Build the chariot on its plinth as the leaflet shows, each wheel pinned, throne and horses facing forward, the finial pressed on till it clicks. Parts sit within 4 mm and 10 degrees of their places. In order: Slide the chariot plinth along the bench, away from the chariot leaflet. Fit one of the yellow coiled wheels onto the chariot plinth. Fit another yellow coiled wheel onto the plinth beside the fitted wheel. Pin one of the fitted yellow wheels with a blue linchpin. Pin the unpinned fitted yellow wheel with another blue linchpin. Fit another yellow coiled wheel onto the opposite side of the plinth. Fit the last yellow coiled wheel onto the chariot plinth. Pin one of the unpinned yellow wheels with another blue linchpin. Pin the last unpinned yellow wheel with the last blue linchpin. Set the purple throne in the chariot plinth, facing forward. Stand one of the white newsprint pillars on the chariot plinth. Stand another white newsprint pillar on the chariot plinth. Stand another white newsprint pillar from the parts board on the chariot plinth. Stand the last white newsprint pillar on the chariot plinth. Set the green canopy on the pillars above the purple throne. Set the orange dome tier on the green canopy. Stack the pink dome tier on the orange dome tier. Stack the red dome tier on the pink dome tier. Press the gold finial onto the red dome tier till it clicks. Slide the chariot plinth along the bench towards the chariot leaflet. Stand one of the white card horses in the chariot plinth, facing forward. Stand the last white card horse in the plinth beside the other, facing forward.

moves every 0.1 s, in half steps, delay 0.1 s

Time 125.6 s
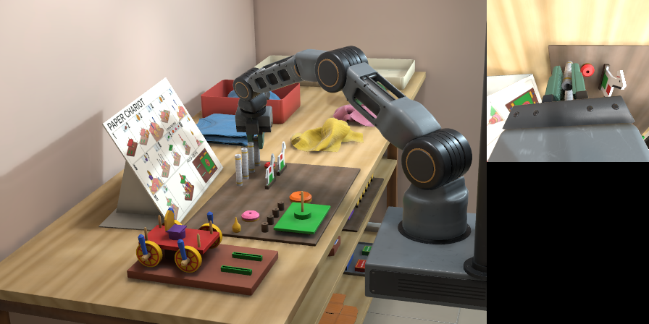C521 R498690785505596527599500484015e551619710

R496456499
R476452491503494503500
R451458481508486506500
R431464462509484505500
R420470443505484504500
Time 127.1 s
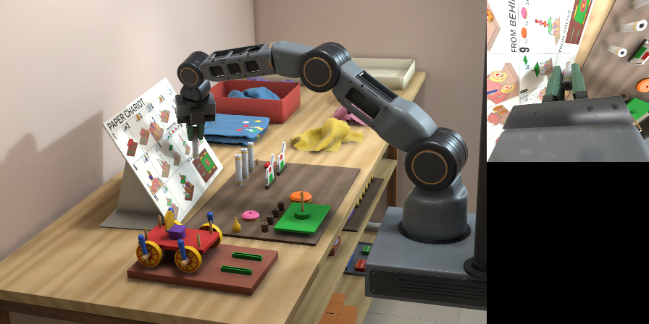C521 R456667736490595529597503523015e538612685

R456486399500480500500
R459486399500480500500
R461488399499482502500
R463492397500480500500
R467494395500480500500
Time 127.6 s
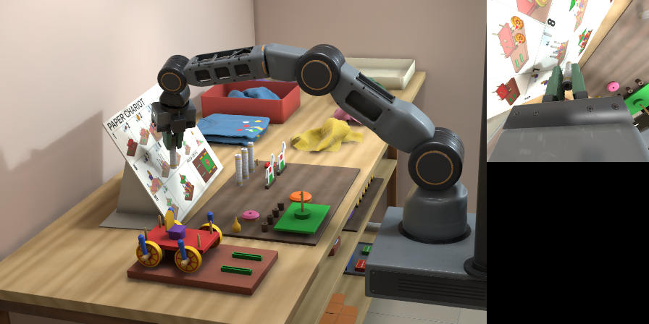C521 R445664709485595526591503540015e535611674

R469496395498480499500
R472498392498480499500
R475500392498480499500
R480500391500480500500
R486500393500480500500
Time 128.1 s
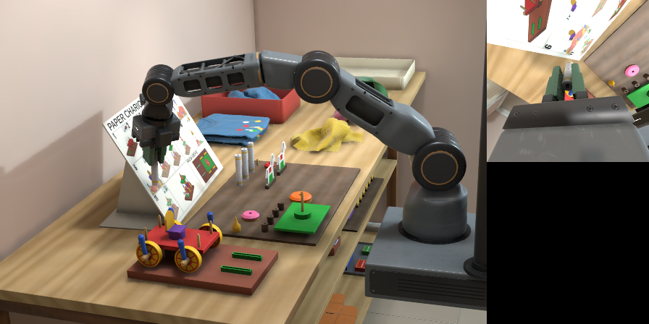C521 R438663680481595523582503557015e532613662

R492502390498480499500
R496502391500482497500
R499504396500482497500
R503504404500484497500
R505506421500486497500
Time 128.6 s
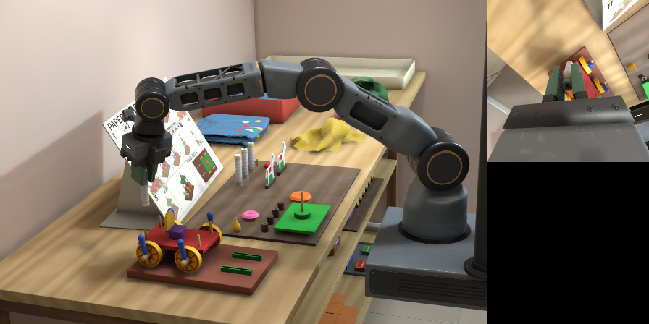C521 R437664651479596520571501570015e531614651

R504508439500488497500
R501510457498492499500
R500508472500494500500
R501504486
R501502496
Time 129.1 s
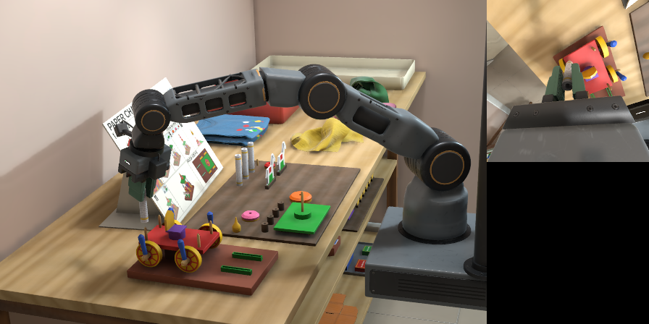C521 R437666638479596518565500576015e531615646

hold
hold
hold
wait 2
R500508500
R502514501498500499500
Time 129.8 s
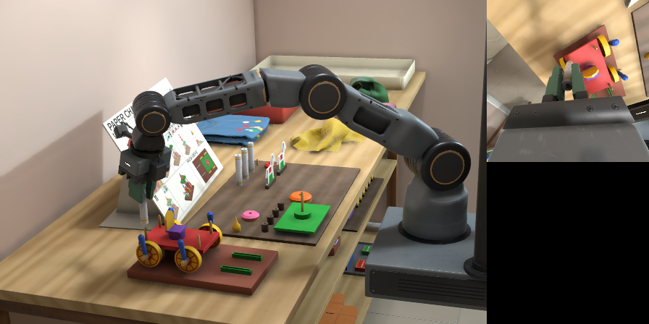C521 R437666638479596518565500576015e531615646

R502516501
R500512500
R500512500
R500512500
R500518500
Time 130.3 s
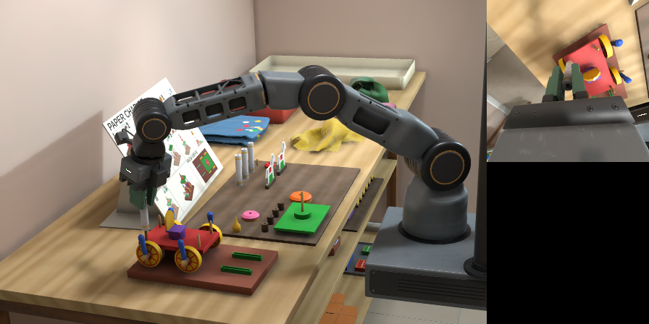C521 R438670638479596517565500576015e531615647

R500526500
R500528500
R500522500
R500512500
R500504500
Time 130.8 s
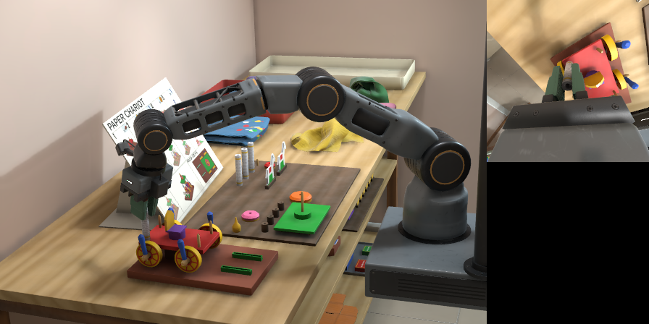C521 R437676638479596518565500576015e530616646

hold
hold
hold
hold
hold
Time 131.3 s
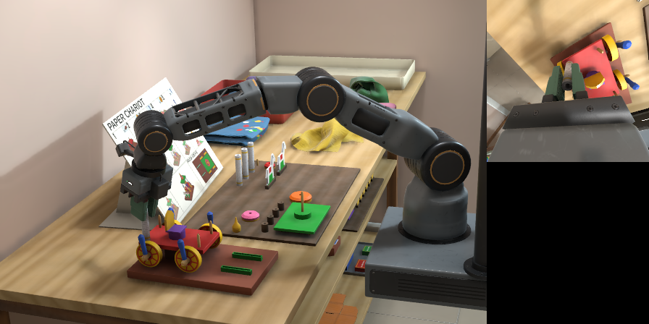C521 R438676638479596518565500576015e530616646

hold
hold
hold
hold
R500500500500500500510
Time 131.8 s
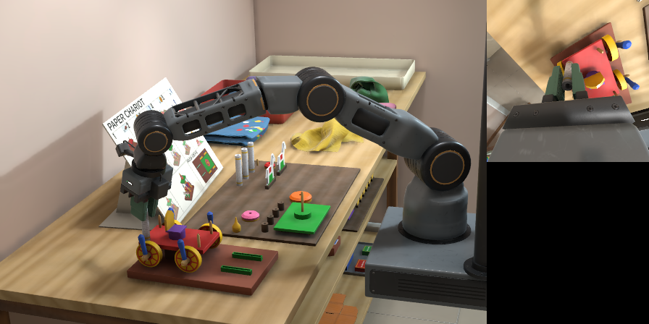C521 R438676638479596518565500576015e530616646

hold
hold
hold
hold
hold
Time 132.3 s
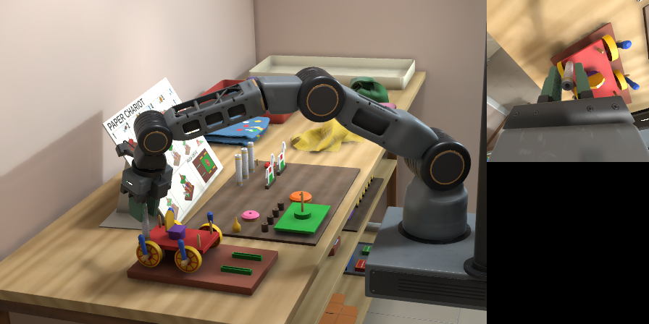C521 R438676638479596518565500576025e530616646

hold
hold
hold
hold
hold
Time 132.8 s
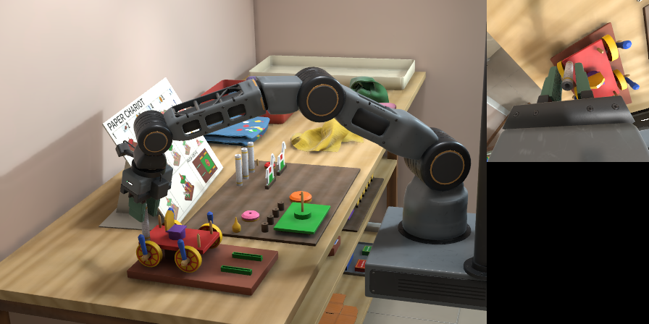C521 R438676638479596518565500576025e530616646

R500482500
R502464501
R503446503
R506440512498498499508
R514450543495498496500
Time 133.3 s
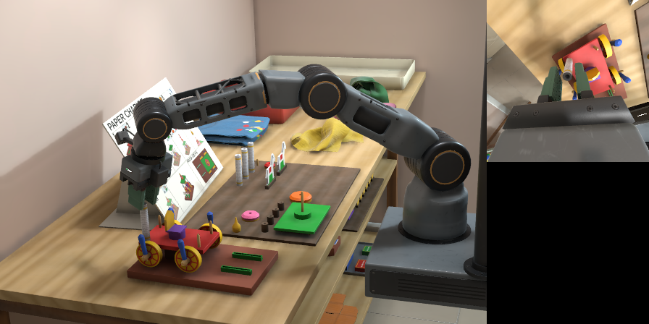C521 R438666639479596517565500576025e532614647

R525468574494498495500
R531486595494500495500
R533498602497500495500
R533506605498500493500
R535508606498500493500
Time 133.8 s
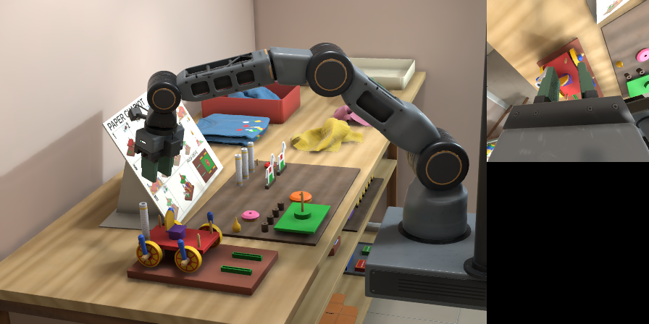C521 R446662663484598513564501577033e538605659

R536508604498500496500
R537508603498500496500
R539510601499500494500
R539512601
R541512601500500497500
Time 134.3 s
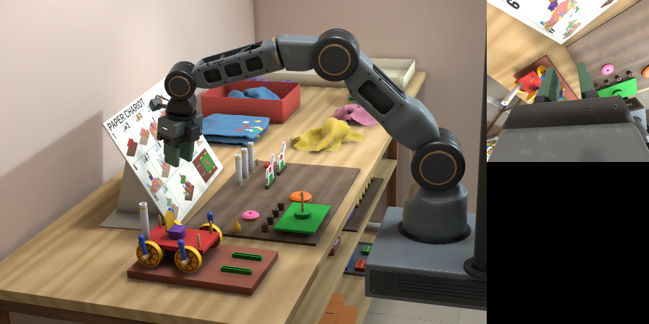C521 R455665691488599511564499577033e544601669

R541510601498500496500
R543512599
R543512599
R544510598498502499500
R546512599
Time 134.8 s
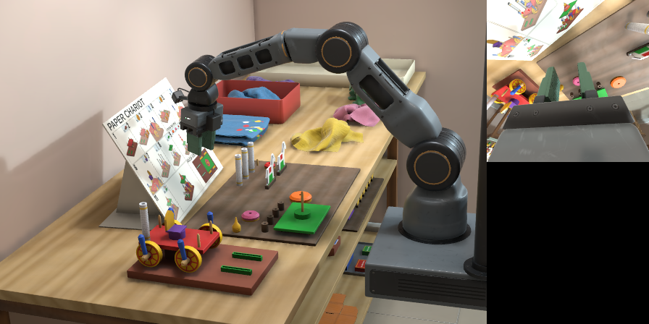C521 R466668718490599509564499577033e548600680

R546514599500500497500
R547514598
R547514598
R548512599
R548514596
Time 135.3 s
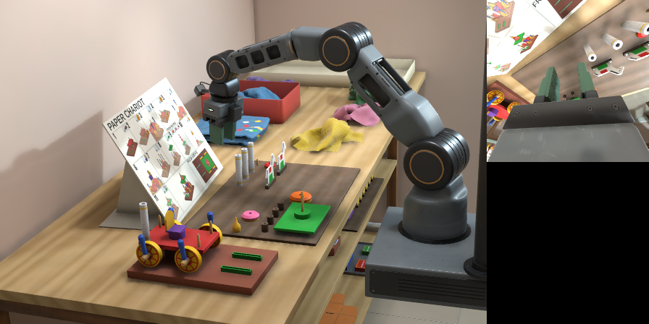C521 R479672744491599509564499577033e551603691

R549516595
R547520588502500501500
R542520581
R534522566
R528524551
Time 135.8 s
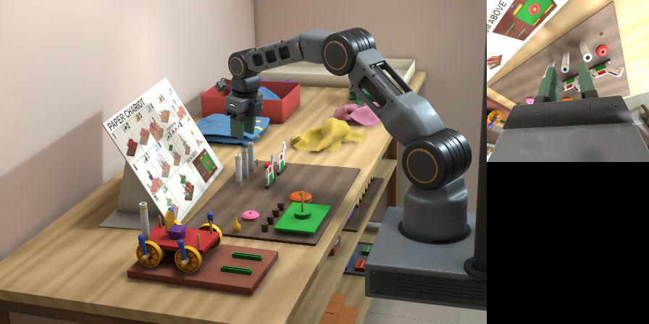C521 R490676765490599509564500577033e553608701

R519520534502498501500
R511516522
R505510509500500500500
R500504503
hold
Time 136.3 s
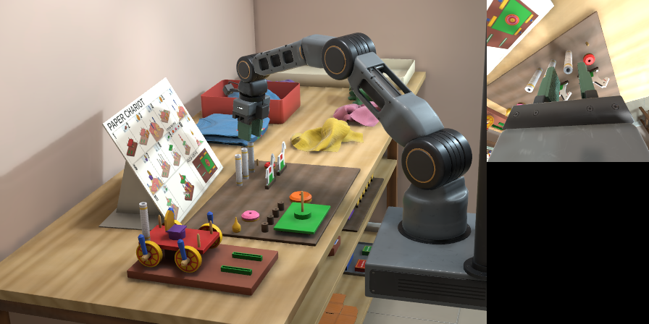C521 R493680772489599509563500577033e554612706

hold
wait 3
R500514500
R500530500
R500544500
R500544500499500502500
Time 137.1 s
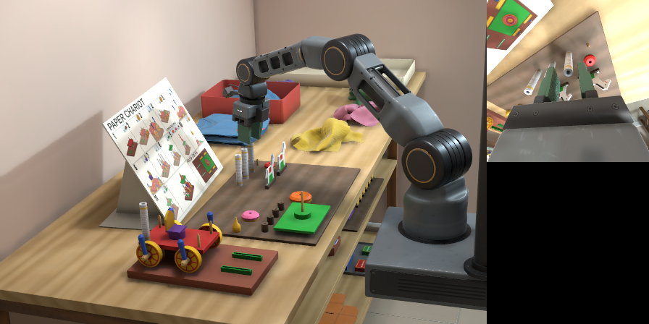C521 R493684772490599509563500577033e553613707

R501538498
R501526498
R498514499
hold
hold
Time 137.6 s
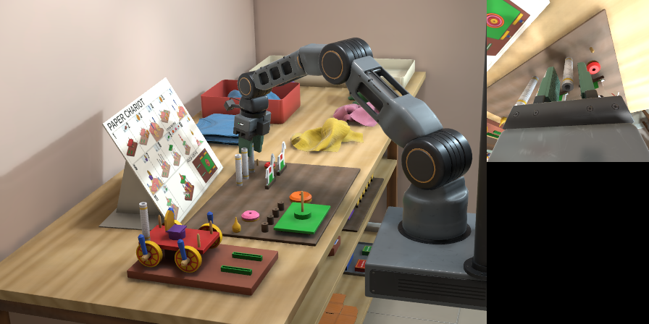C521 R493692772489599508564501577033e552615708

R500498500500500500479
hold
hold
hold
hold
hold
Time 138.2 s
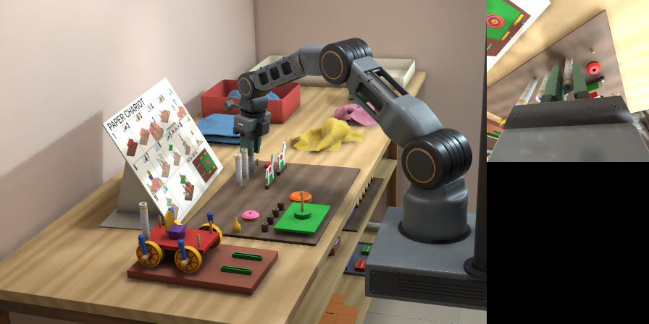C521 R493692772489599508564501577016e553615708

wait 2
R500490500500500500497
R500476500500500500497
R500460500
R497450497
R476446491504502501500
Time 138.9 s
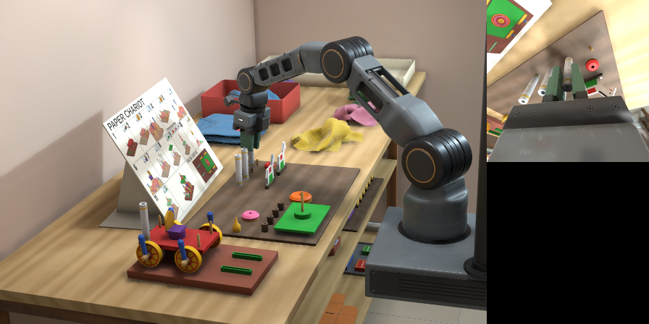C521 R493686772489599508563500577015e553613706

R450450480509504505500
R432460457
R424470435503502503497
R426480419
R432486409497500500500
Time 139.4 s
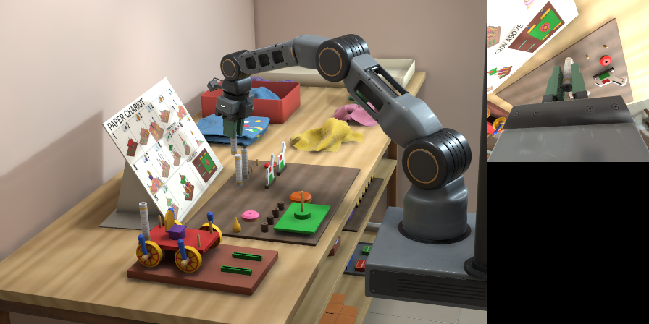C521 R478675761487598513565499576015e548611699

R439490404
R440490402496498499500
R443490402496498499500
R446490402496498499500
R450492400
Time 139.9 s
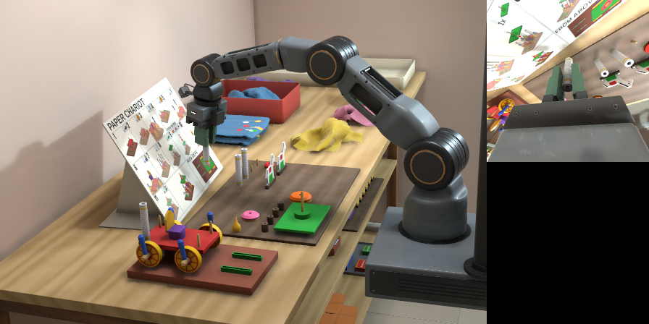C521 R462672735488599510565500576015e541610688

R454490398
R457488398497500500500
R458486396
R462486394
R466484393500498500500
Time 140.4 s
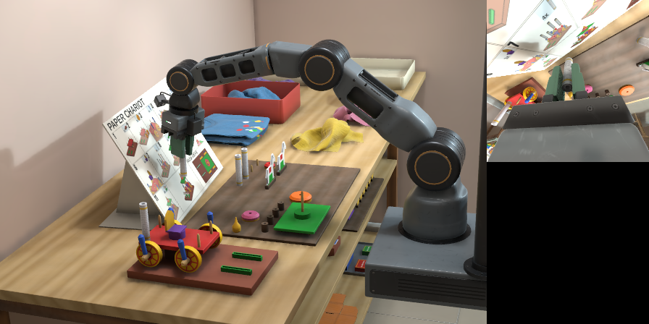C521 R450669707488599509564501576015e537610676

R472482392499498502500
R478480391
R483480391
R486482391
R491486394
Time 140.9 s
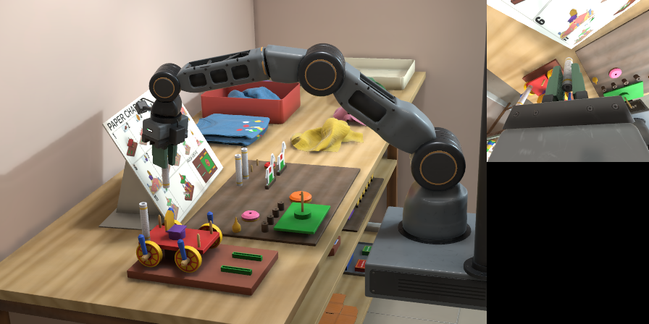C521 R444664678487599508564502577015e535609664

R493494404
R498506421500502500500
R501514436500502497500
R503516456
R500514472500500497500
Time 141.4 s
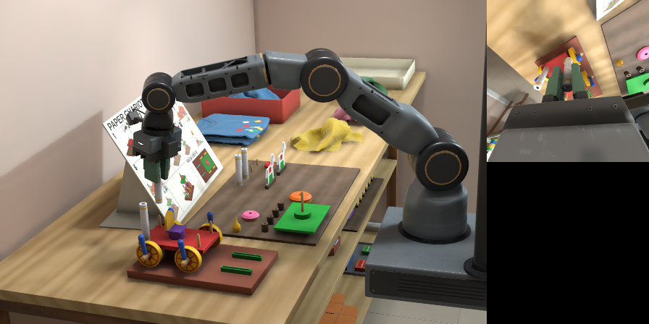C521 R444665656489599509565501576015e534610656

R500508487
hold
hold
hold
hold
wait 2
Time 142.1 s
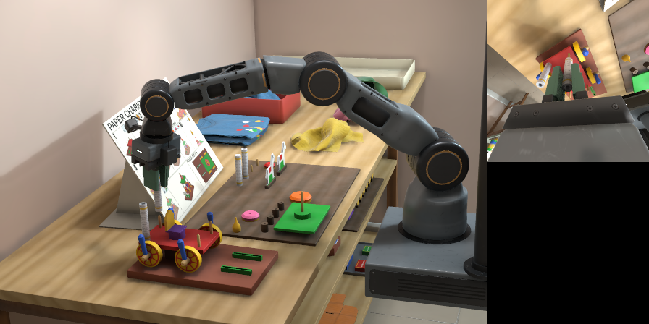C521 R444666653489599509565500576015e534610655

R500508500
R500516500
R500516500
R500512500
R500512500
R500514500
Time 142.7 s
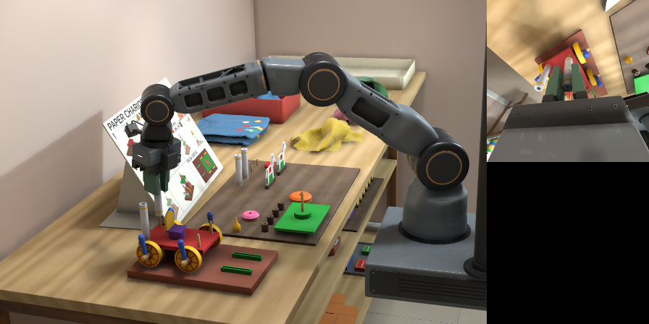C521 R444669653489599509565500576015e533611655

R500520500
R500524500
R500526500
R502524501
R500514500
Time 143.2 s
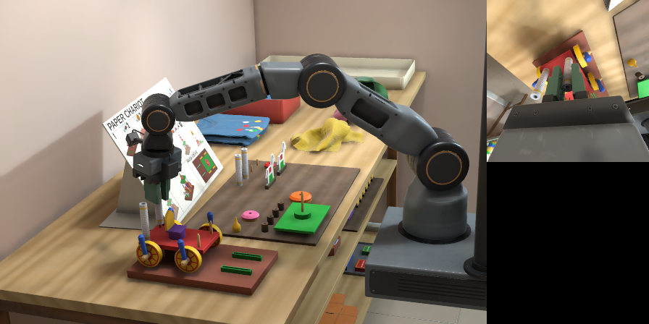C521 R444675653489599509565500576015e533612655

hold
R500500500
hold
hold
R500500500500500500510
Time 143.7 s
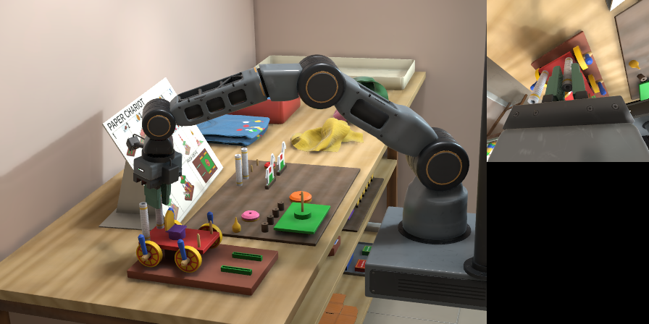C521 R444676653489599509565500576015e532612655

hold
hold
hold
hold
hold
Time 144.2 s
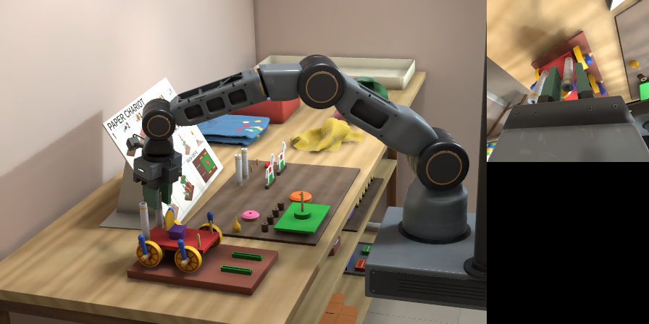C521 R444676653489599509565500576025e532612655

hold
hold
hold
hold
R500482500
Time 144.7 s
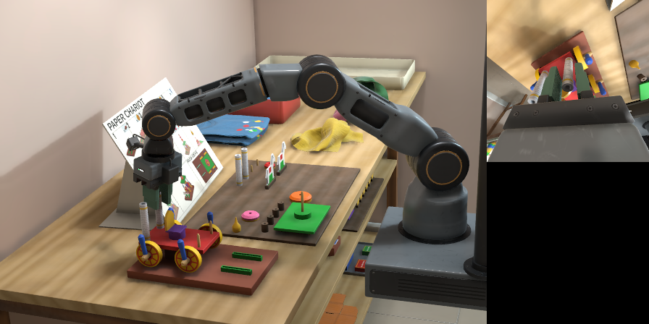C521 R444676653489599509565500576025e532612655

R500464503
R502444507
R507438516497502500508
R520452548496504499500
R532474581495504496500
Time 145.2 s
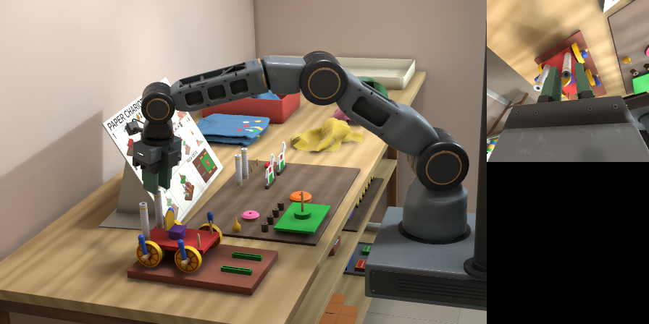C521 R445665656489599508565501576025e536608657

R537494600497504495500
R539506604497506495500
R541514605497506495500
R541516605498504493500
R543518602498504493500
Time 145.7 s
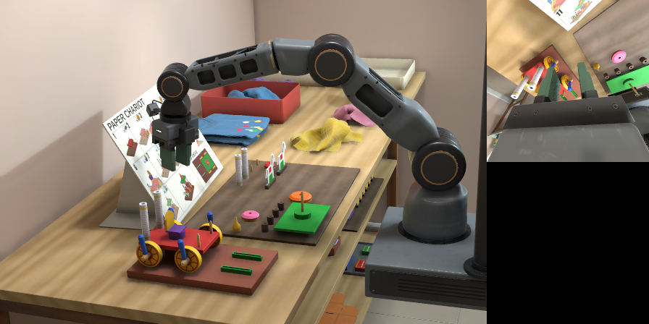C521 R455665683494600505569501573033e541603669

R544518601498504496500
R546518602498504496500
R546518602498506496500
R547520600
R548522599500504497500
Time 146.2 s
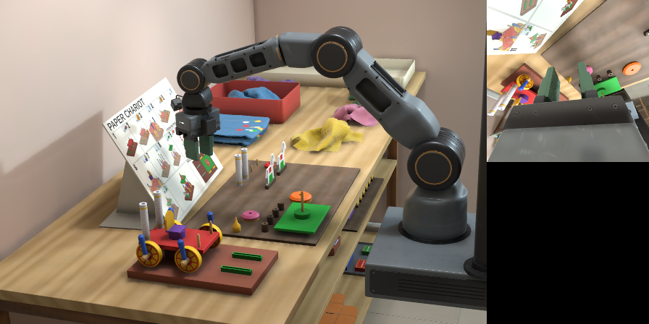C521 R466670710498600502572500570033e546602680

R548520599500504497500
R548522599498506499500
R548522593498506499500
R546524586
R538524570498502499500
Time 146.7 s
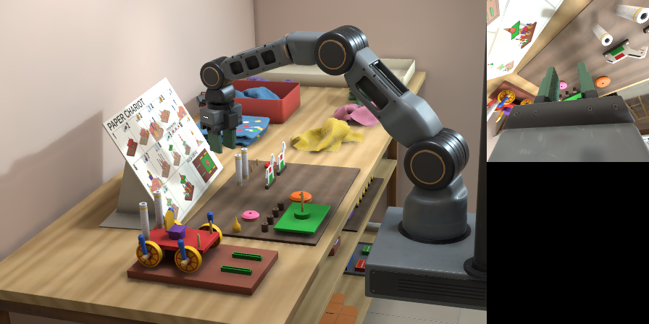C521 R479676736500600501575500567033e549605692

R530522555500504500500
R519520536
R512516523500502500500
R507510511
hold
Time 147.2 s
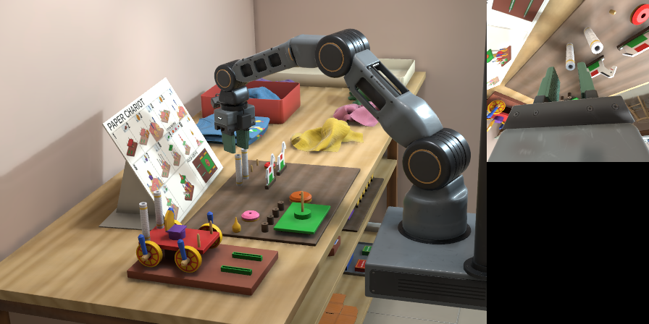C521 R485681748500600500576500565033e549608697

hold
hold
hold
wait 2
R499514502
R499530502498498499500
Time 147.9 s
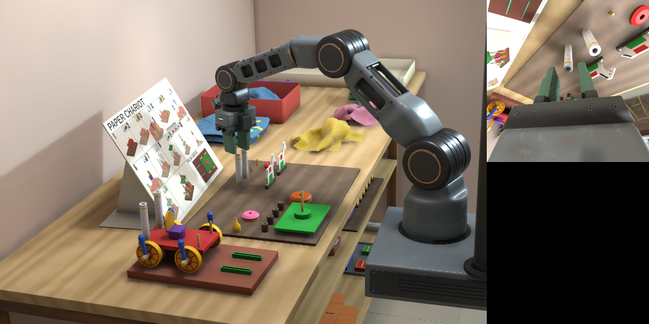C521 R485682748500600500576500565033e549608697

R500542500
R502542501
R500536500
R500526500
R501514498
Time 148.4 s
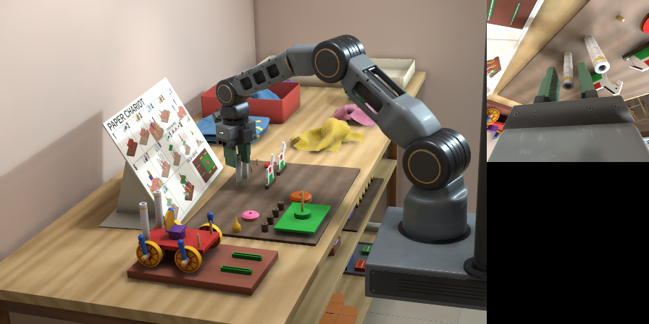C521 R485692748500600499575500566033e547611698

hold
hold
R500498500500500500479
hold
hold
hold
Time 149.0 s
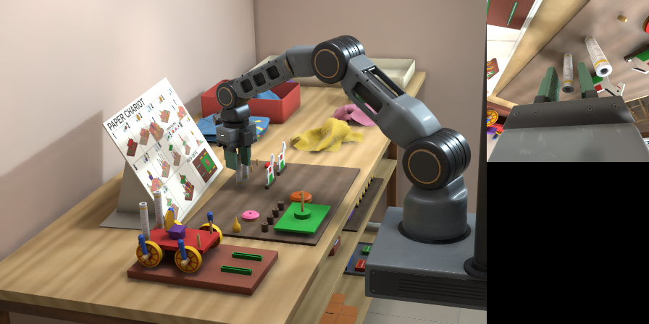C521 R485692748500600499575500566026e547611698

hold
hold
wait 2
R500490500
R500476500
R500460500
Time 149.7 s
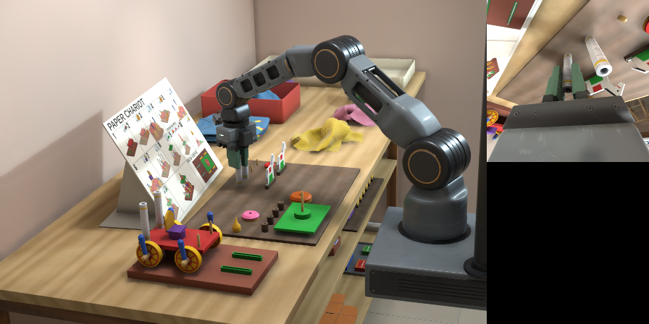C521 R485691748500600499575500566015e548610698

R498452496
R493452471500502500500
R486456442500502497500
R481462415500502497500
R477468401498502496500
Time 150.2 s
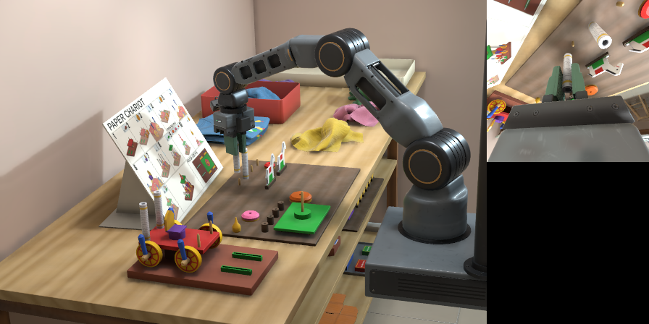C521 R483679740501600500576499565015e550604691

R478472394
R478474391
R480476391
R480476391497500500500
R482476392
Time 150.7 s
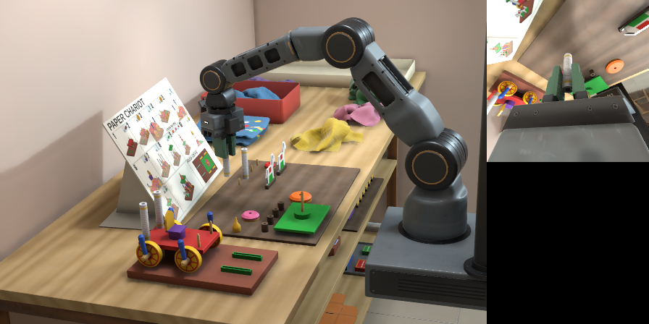C521 R478672711503600499577498564015e551596677

R485478392
R486478391499500502500
R486478391
R487480389497500503500
R487482389
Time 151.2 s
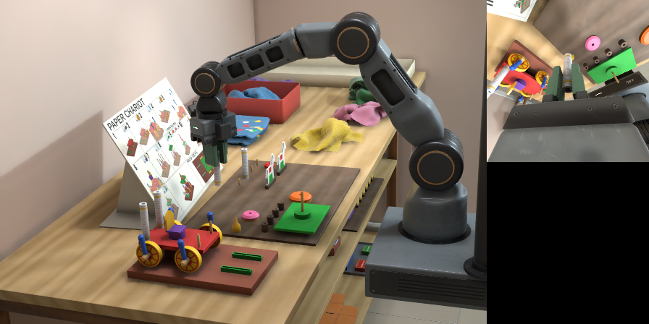C521 R474666682502600498577500564015e554592666

R487486389500500503500
R487490389500500503500
R486494391
R483498391499500502500
R482504395
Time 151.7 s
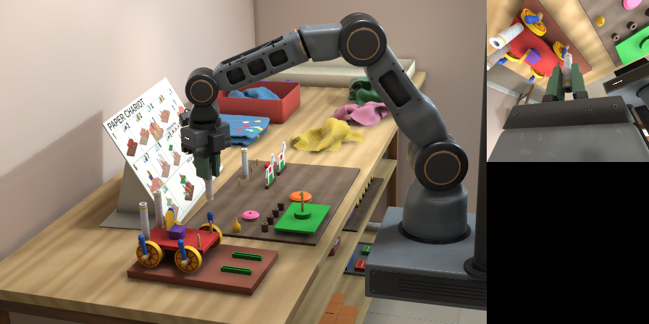C521 R471663652500600499577501564015e553593656

R483510404500500500500
R486514419
R488514436500500500500
R493510455502500501500
R494508472
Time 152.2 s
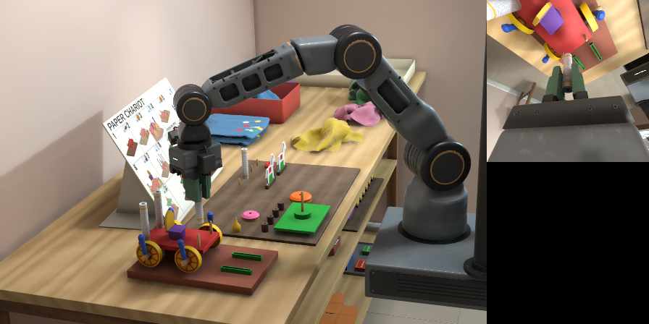C521 R467666630500600499577501564015e548597648

R497506485500500500500
hold
hold
hold
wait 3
R499506502
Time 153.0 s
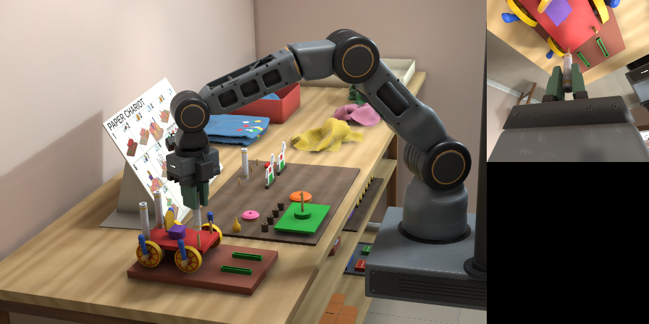C521 R467667627500600500577500564015e548598647

R500514503500502497500
R502516501
R500514500
R500512500
R500512500
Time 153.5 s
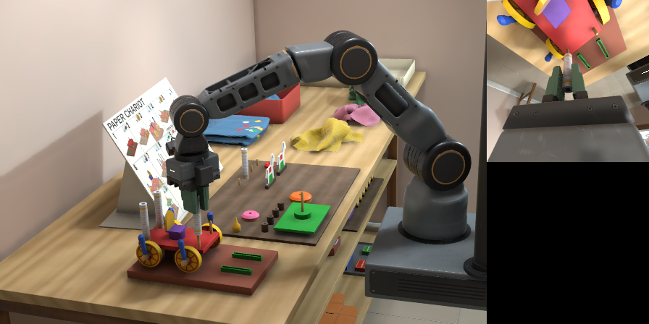C521 R467670627501600500577500563015e546599647

R500518500
R500526500
R500528500
R500522500
R502512501
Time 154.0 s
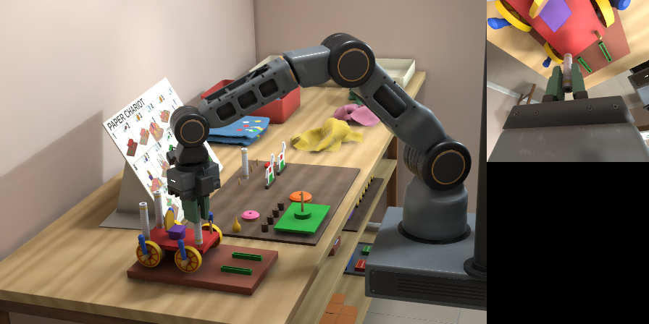C521 R467676627501600500577500563015e545600647

hold
hold
hold
hold
R500500500500500500510
